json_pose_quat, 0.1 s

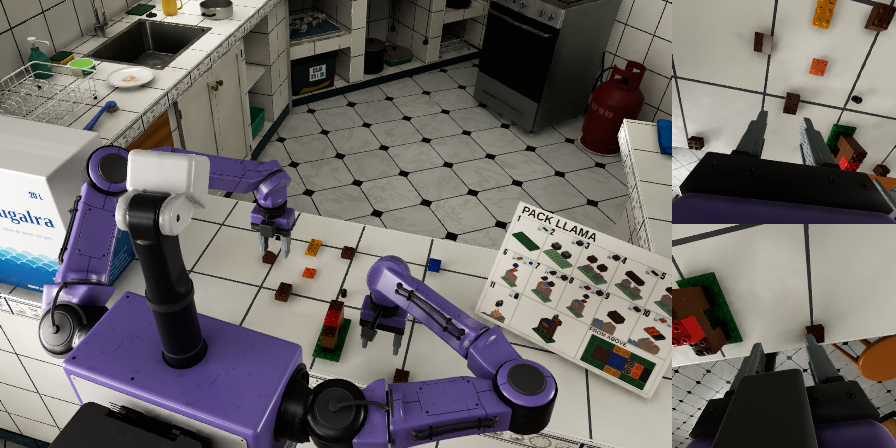R 388 -236 84, 0 1 -100, 8 -100 -1, 58. L 526 79 142, 0 0 -100, 8 -100 0, 45. Base. Camera -381 -397 1084, 72 25 -65, 34 -94 2
{"right": {"position": [0.388, -0.236, 0.084], "rotation": [0.005, -0.999, -0.042, -0.001], "gripper": 0.058}, "left": {"position": [0.526, 0.079, 0.142], "rotation": [0.000, -0.999, -0.043, -0.001], "gripper": 0.045}, "base": [0.000, 0.000, 0.000]}

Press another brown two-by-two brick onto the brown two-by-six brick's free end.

{"right": {"position": [0.372, -0.286, 0.060], "rotation": [0.002, -0.999, -0.040, 0.002]}}
